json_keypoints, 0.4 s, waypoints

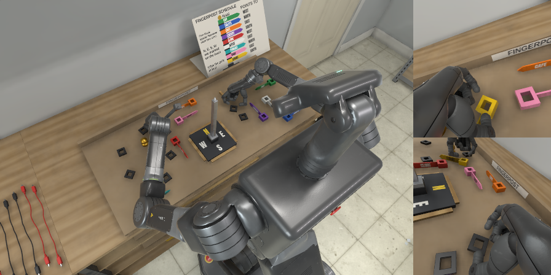R 489 -233 37, -32 30 -90, 69 72 0, 26, tips 16 19 106, 16 75 107, 6 43 74, -10 40 66, -22 39 59. L 574 98 40, 5 -30 -95, -99 -17 1, 25, tips 16 -19 106, 16 -75 107, 6 -43 74, -10 -41 64, -22 -40 58. Base. Camera -76 328 1004, 43 -31 -85, -57 -82 1
{"right": {"points": [526.7, -269.8, 145.1, 472.7, -249.7, 37.4, 504.5, -216.8, 37.3], "thumb": [16.3, 18.6, 106.3], "index": [16.2, 75.3, 107.3], "middle": [6.3, 43.5, 74.1], "ring": [-10.1, 40.2, 66.0], "little": [-21.6, 39.1, 59.4]}, "left": {"points": [568.1, 133.9, 154.5, 551.5, 94.3, 40.2, 595.9, 102.0, 40.0], "thumb": [16.2, -18.9, 106.5], "index": [16.3, -74.6, 107.4], "middle": [6.1, -43.2, 73.7], "ring": [-10.3, -41.2, 63.7], "little": [-22.1, -40.1, 57.5]}, "base": [0.0, 0.0, 0.000]}

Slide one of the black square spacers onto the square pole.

{"right": {"points": [526.8, -269.7, 145.1, 472.7, -249.8, 37.4, 504.7, -216.7, 37.3], "thumb": [16.3, 18.7, 106.4], "index": [15.9, 75.5, 107.3], "middle": [6.5, 43.5, 74.5], "ring": [-10.1, 40.2, 65.6], "little": [-21.4, 39.2, 59.3]}, "left": {"points": [592.3, 142.3, 150.5, 554.0, 108.0, 39.7, 596.2, 91.5, 39.5], "thumb": [16.9, -18.4, 106.4], "index": [16.2, -74.6, 107.3], "middle": [6.1, -43.2, 73.6], "ring": [-10.3, -40.2, 65.5], "little": [-21.7, -39.9, 58.1]}, "base": [0.0, -0.1, 0.000]}
